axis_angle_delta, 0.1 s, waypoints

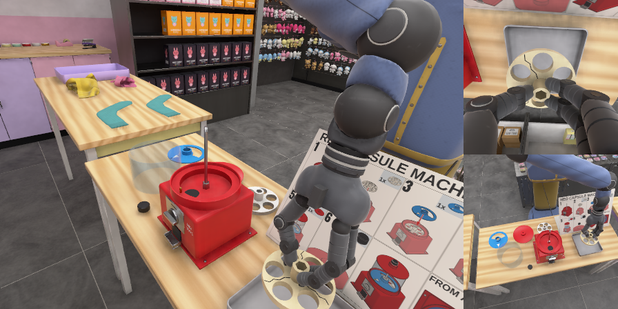R 755 206 880, 25 3 -97, -11 99 0, 14, tips 0 -21 176, 15 16 178, -15 16 178. Camera 1028 379 1243, -50 -72 -48, -84 55 4

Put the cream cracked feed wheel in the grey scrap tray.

position: -0.1 1.0 -4.6; rotation: 0.63 0.20 0.75 0.7; gripper: 0.1; thumb: 0.0 1.0 -0.4; index: 0.0 -0.7 -0.3; middle: 0.0 -0.9 -0.4
